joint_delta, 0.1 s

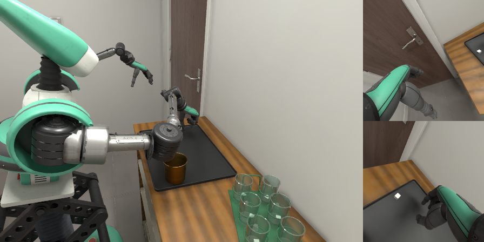R joints 87 9 -75 77 42 -79 58, 617 71 878, -1 0 -100, 99 13 -1, 17, tips 15 24 124, 15 69 126, 7 43 74, -10 40 66, -21 39 60. L joints 73 88 -41 109 81 -76 25, 504 416 1022, 0 0 -100, -100 -7 0, 96, tips 15 12 123, 21 -104 125, 4 -107 126, -13 -107 122, -28 -103 103. Torso joints 185. Base. Camera 117 -775 1387, 43 79 -44, 88 -47 2

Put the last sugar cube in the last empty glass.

R516389475384482508539499t500500500i500500500m500500500l500500500 L500501500500501501500500t500499500i500498500m500500500r500501500l500498499 B500500500
